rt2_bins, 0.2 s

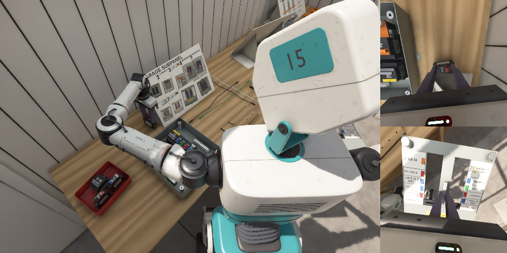R 342 -361 188, 0 0 -100, 0 -100 0, 12. L 497 464 73, 0 0 -100, 60 80 0, 47. Base. Camera -225 250 946, 60 0 -80, -2 -100 -1

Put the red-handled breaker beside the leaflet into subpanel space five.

0 128 128 128 128 128 128 255 128 128 151 128 128 128 181 128 128 128
